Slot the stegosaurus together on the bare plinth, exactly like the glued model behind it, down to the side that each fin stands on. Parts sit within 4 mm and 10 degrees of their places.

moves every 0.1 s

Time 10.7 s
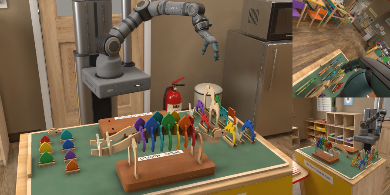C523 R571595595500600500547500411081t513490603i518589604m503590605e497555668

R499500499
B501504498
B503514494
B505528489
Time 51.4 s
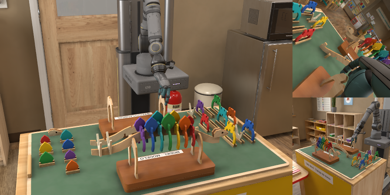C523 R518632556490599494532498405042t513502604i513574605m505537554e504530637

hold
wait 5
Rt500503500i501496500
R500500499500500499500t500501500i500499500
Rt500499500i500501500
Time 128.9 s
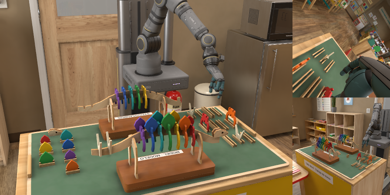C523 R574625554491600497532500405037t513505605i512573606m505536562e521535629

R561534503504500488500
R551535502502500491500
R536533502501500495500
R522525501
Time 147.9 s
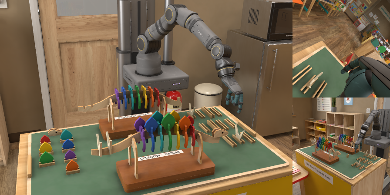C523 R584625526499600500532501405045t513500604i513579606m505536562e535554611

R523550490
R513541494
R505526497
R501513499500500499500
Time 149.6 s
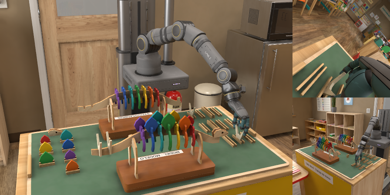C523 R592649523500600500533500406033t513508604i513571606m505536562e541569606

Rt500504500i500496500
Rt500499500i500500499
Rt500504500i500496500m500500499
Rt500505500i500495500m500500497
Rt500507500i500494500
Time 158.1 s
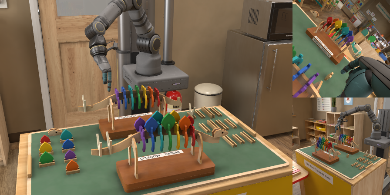C523 R465607534501600501533501406045t513500605i513578606m505536562e484537625

R572497517500500500500
R572499518
R571502519500500500500
R570504521
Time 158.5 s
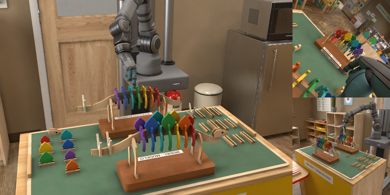C523 R488606539500600501533501405045t513500605i513578606m505536562e494531634

R570507522
R569510524
R568514525
R566517527
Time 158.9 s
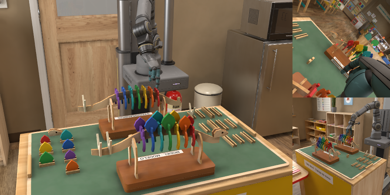C523 R510609547500600501533501405045t513500605i513578606m505536562e501529641

R564521529499500500500
R562524530
R558527531
R554529531
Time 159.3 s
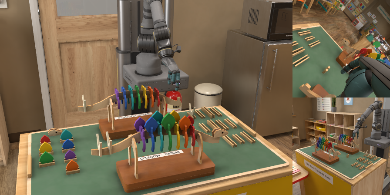C523 R530616557500600500532500405045t513500605i513578606m505536562e505528646

R545529528
R536527524
R529525521
R525524519
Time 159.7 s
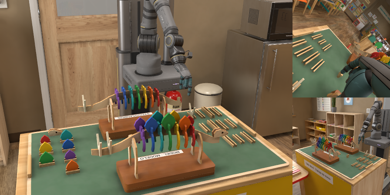C523 R543625565500600500533500405045t513500605i513578606m505536562e506528644

R522525518
R519527517
R517529517
R515529515
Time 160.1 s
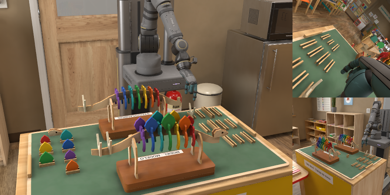C523 R549634572500600501533501405045t513500605i513578606m505536562e508529639

R512529512
R508525509
R504516505
R502508502
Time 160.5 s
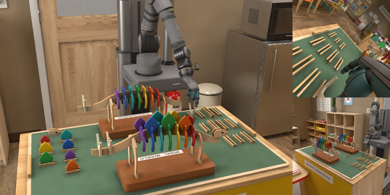C523 R552642575500600500533500405045t513500605i513578606m505536562e509532632

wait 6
R499500499
hold
hold
hold
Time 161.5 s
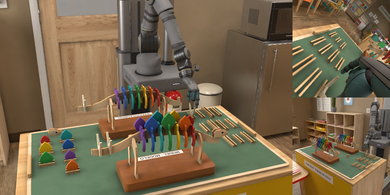C523 R552643575500600500533500405045t513500605i513578606m505536562e509532631

R499506500
R499513500t500502500i500498500
R499517500t500504500i500496500
R499516499t500504500i500496500
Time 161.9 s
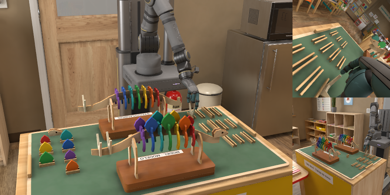C523 R552646575500600500533500405043t513501605i513576606m505536562e509533628

R499511499t500504500i500496500
Rt500504500i500496500
Rt500504500i500496500
Rt500503500i500496500
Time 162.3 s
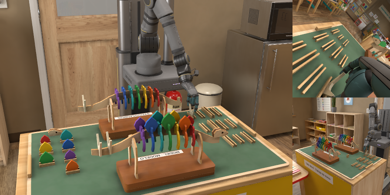C523 R552649575500600500533500405035t512507605i513571606m505536562e509535624

Rt500503500i500496500
Rt500504500i500496500
R500500500t500502500i500498500
Rt501504500i501495500m500500498
Rm500500497
Rt500505500i500494500
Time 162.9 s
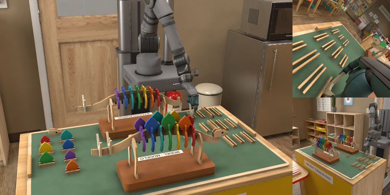C523 R552649575500600500533500405032t513508605i513569606m505536560e509535624

R499496500t500506500m500500497
R499490500
R498478496m500500498
R496466490
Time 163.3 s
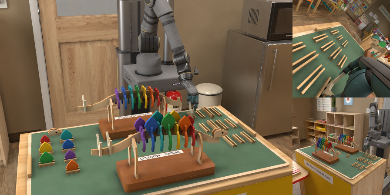C523 R552646575500600500532500405032t513508605i512569606m505537557e509533627

R494458484
R492458480
R491461478
R490463477
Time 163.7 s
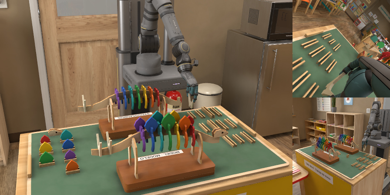C523 R550635571500600500532500405032t513508605i512569606m505536557e508530638

R487464476
R483463474
R479462472
R473459469
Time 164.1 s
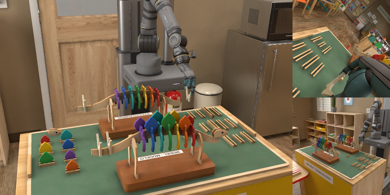C523 R545622562500600500532500405032t513508605i512569606m505536557e506529642

R466456466
R458455464
R451457463
R445462465
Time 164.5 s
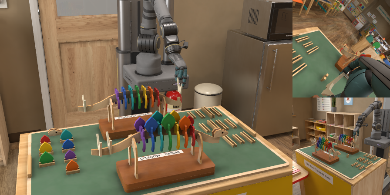C523 R533608550500600500532500405032t513508605i512569606m505536557e504529643

R439467467
R435472470
R431477472
R429484476
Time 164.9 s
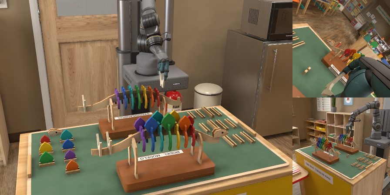C523 R513598540500600500533500405032t513508605i512569606m505536557e500529639

R427489479
R425495483
R424500486
R424506489e468512482
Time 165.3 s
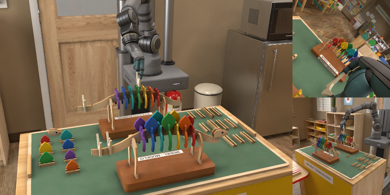C523 R493596534500600500533500406032t513508605i512569606m505536557e493532632

R425511492e466514483
R425516495499501501500e464517484
R427522497
R431529499
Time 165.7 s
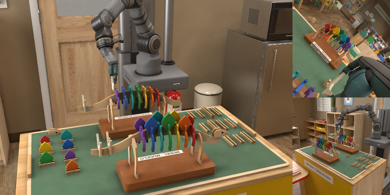C523 R466600531500600500532500405032t513508605i512569606m505536557e482537627

R437534501t499505500m500501499
R452536502500500500500
R467533502
R483523501
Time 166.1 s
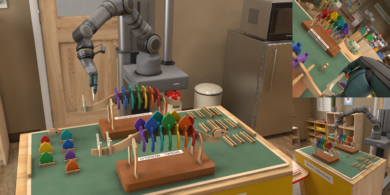C523 R449611532500600500532500405032t512508605i512569606m505537556e472544623

hold
hold
R500501500
hold
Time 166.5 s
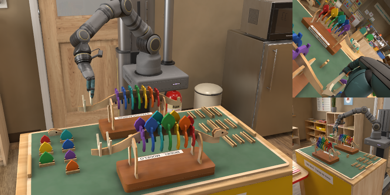C523 R447614532500600500532500405032t512508605i512569606m505537556e471545622

hold
R501502500500500499500
R501505500500501498500
R501508500
R501510499
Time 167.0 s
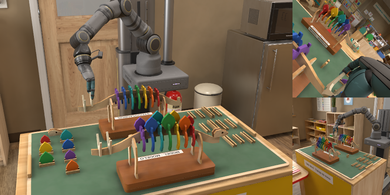C523 R447616532502600500531499405032t512508605i512569606m505537556e470546622

R501510499
R500510499
R500509500
R500507500
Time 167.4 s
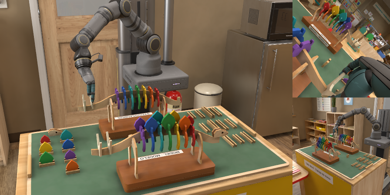C523 R447619532502600500531499405032t512509605i513568606m505537556e469547621

R500505500t501506500
hold
hold
hold
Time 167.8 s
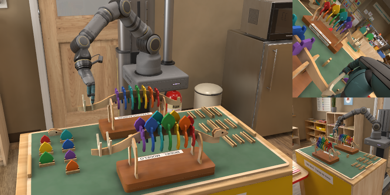C523 R447620532502600500531499405031t512509605i513568606m505537556e469547621

hold
hold
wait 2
R501499498
hold
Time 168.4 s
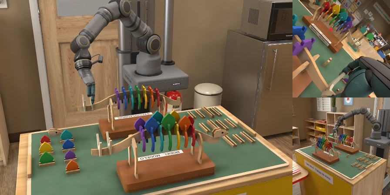C523 R447620532502600500531499405031t512509605i513568606m505537556e469547621

hold
hold
R500500500
hold
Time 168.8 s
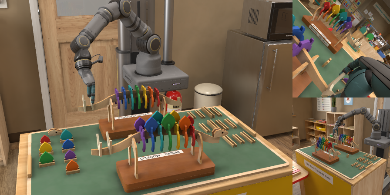C523 R447620531502600500531499405031t512509605i513568606m505537556e469547621

hold
hold
hold
Rt500504500
R500500500501500499500t500501500i500499500
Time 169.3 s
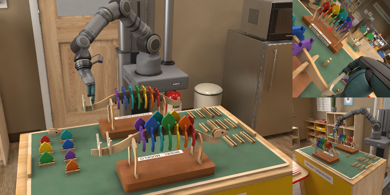C523 R447620531502600500531499405032t512509605i513568606m505537556e469547621

Rt500499500i500501500
R500500500500500500500t500499500i500501500
R501499499t500498500i500502500
Rt500497500i500503500
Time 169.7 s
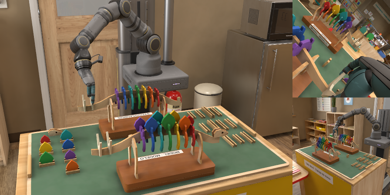C523 R447620531502600500531499405034t512507605i512570606m505537556e469547621

Rt500494500i500507500m500500501
R500499500t500494500i500508500m500499504
R500494500
R500488500m500500504
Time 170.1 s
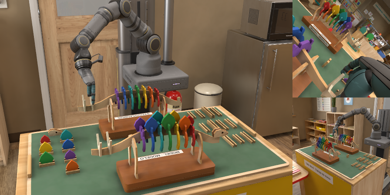C523 R447619531502600500531499405044t512501605i512578606m505536559e469547621

R500482500t501499500m500500503
R500478500
R500477500
R501478499m500500501
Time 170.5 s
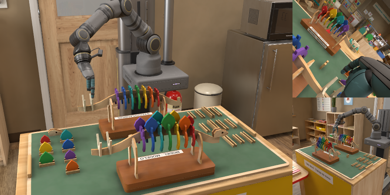C523 R447613532502600500531499405045t513500605i512579606m505536562e471545622

R501484499
hold
hold
R500499500
hold
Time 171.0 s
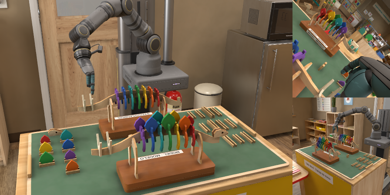C523 R447610531502600500531499405045t513500605i512579606m505537562e472545622

hold
B500497500
B501489500
B502476500
B503463500
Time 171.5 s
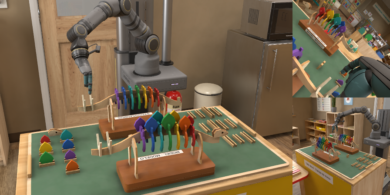C523 R444609530502600500531499405045t513500605i512579606m505537562e467545620

B504452500
B505444500
B505438501
B505435501
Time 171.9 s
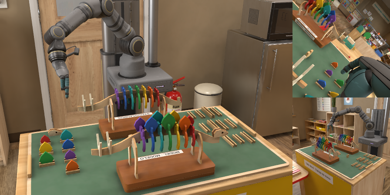C523 R423609521502600500531499405045t513500605i512579606m505537562e447545611

B505434500
B505436500
B505440500
B504447501
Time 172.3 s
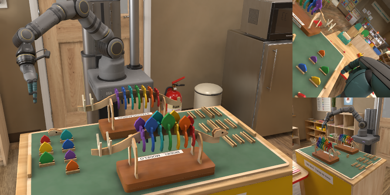C523 R398610510502600500531499405045t513500605i512579606m505537562e422545601

B503457501
B502468500
B502481500
hold
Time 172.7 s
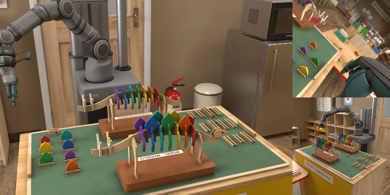C523 R384610504502600500532499405045t513500605i512579606m505537562e409545595

hold
hold
hold
hold
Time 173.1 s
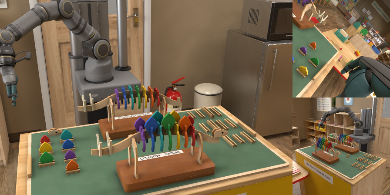C523 R385609504502600500532499405045t513500605i512579606m505537562e409545595

hold
R503498503
R507497508t500505500i501495500
R514504517t500511500i501490500
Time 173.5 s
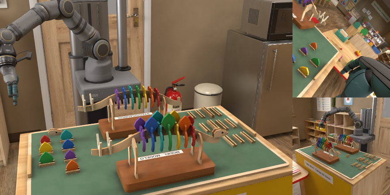C523 R386609505502600500532499405043t513501605i513577606m505537562e410544595

R521513526i500490500
R527526534t500509500i500490500
R531535538t500508500i500489500
R532543539501500501500t500508500i500495500
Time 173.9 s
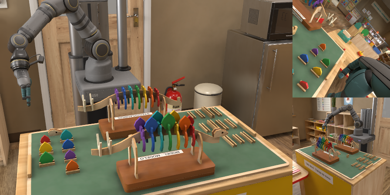C523 R393615514502600499532499405025t513513605i513564606m505537562e413538602

R531547539t500501500i500498500
R529551536t500503499i500492498m500500499
R526554533t500502500i500497500m499500500
R521557526t500502500i500498500
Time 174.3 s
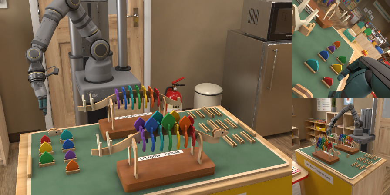C523 R403633527501600500531500405017t513518605i513558605m505536562e414536607

R516557520500499501500t500505499i500496499m500500498
R510549513t500501500i500499500m501500500
R506538507t500501500i500502500m500500501
R503523503
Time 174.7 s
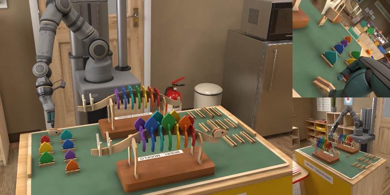C523 R406649531500600500532500405015t513520604i513558605m505536562e404542606

hold
hold
hold
hold
R500506499
